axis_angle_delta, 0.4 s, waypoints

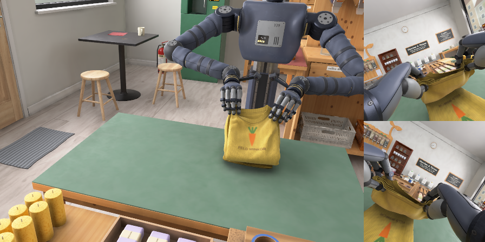R 627 -60 168, 63 22 -74, 76 2 65, 0, tips 8 48 120, 19 56 126, 2 62 128, -13 50 122, -28 51 109. L 623 63 167, 61 -36 -70, -76 -2 -65, 0, tips 13 -43 123, 22 -56 126, 5 -59 127, -12 -49 122, -28 -49 109. Base. Camera 1622 26 583, -87 -25 -43, -30 95 3

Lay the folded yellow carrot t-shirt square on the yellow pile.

right position: -4.8 0.0 -4.8; rotation: 0.04 -1.00 -0.02 6.3; thumb: 1.1 2.5 -1.3; index: 0.1 -2.1 -0.9; middle: 0.2 -1.6 -0.8; ring: 0.0 0.1 0.0; little: 0.0 0.0 0.0
left position: -4.8 0.0 -4.7; rotation: 0.02 -1.00 -0.01 6.3; thumb: 0.7 -3.1 -1.7; index: -0.3 2.2 -1.0; middle: 0.0 1.5 -0.7; ring: 0.0 0.1 -0.1; little: 0.0 0.0 0.0
base: 0.0 0.0 0.0
